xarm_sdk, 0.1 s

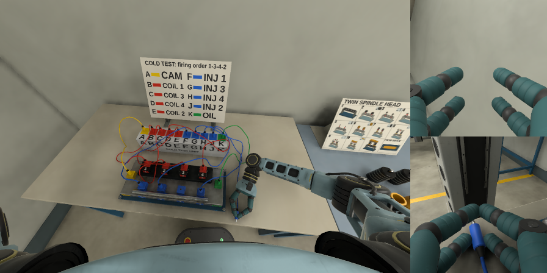R 216 -135 847, -82 44 -36, 47 88 0, 0, tips 19 -6 131, 19 8 131, -19 13 131, -19 -15 131. L 497 410 1521, 65 -14 75, 61 -49 -62, 30, tips 19 23 131, 19 -24 131, -19 -24 131, -19 23 131. Base. Head -2 52. Camera 127 -2 1470, 61 -2 -79, -4 -100 0
right.set_servo_cartesian([216.4, -135.2, 847.1, -179.9, -68.8, 151.5])
right.set_gripper_position(0)
right.move_thumb(18.5, -5.6, 131.2)
right.move_index(18.6, 7.5, 131.1)
right.move_middle(-18.6, 13.3, 130.9)
right.move_ring(-18.6, -15.2, 131.4)
left.set_servo_cartesian([497.4, 410.2, 1521.1, -39.6, -13.6, -117.6])
left.set_gripper_position(229)
left.move_thumb(18.5, 22.7, 130.9)
left.move_index(18.6, -23.6, 131.3)
left.move_middle(-18.6, -23.5, 131.5)
left.move_ring(-18.6, 23.0, 131.1)
base.move(0.0, 0.0, 0.0)
head.move(-2.0, 52.1)

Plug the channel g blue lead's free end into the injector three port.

right.set_servo_cartesian([216.0, -134.8, 846.4, -180.1, -68.7, 151.7])
right.move_thumb(18.5, 4.0, 125.1)
right.move_index(18.6, -8.1, 122.1)
right.move_middle(-18.6, -4.5, 122.9)
right.move_ring(-18.6, 3.3, 122.9)
left.set_servo_cartesian([497.7, 410.0, 1521.1, -39.7, -13.6, -117.6])
left.set_gripper_position(233)
left.move_thumb(18.5, 23.2, 130.9)
left.move_index(18.6, -24.0, 131.2)
left.move_middle(-18.6, -23.1, 131.0)
left.move_ring(-18.6, 23.1, 131.4)
base.move(0.2, 0.2, 0.0)
